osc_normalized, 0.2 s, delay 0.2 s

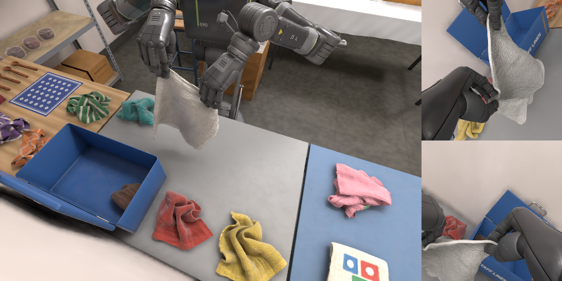R 589 -2 1179, 25 5 -97, 97 -4 25, 0, tips 13 37 125, 17 51 126, 4 51 125, -12 47 122, -28 49 109. L 572 118 1094, 6 -5 -100, -79 61 -8, 2, tips 16 -44 122, 21 -61 125, 4 -60 125, -12 -55 122, -28 -57 109. Base. Camera 978 214 1514, -53 -13 -84, -24 97 0

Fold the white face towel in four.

[0.002, 0.002, 0.011, -0.015, -0.004, 0.006, 1.00, 0.000, 0.000, 0.000, 0.000, 0.000, 0.000, 0.000, 0.000, 0.000, 0.000, 0.000, 0.000, 0.000, 0.000, 0.000, 0.000, -0.005, -0.003, -0.004, -0.003, -0.012, 1.00, 0.000, 0.000, 0.000, 0.000, 0.000, 0.000, 0.000, 0.000, 0.000, 0.000, 0.000, 0.000, 0.000, 0.000, 0.000, 0.000, 0.000, 0.000]
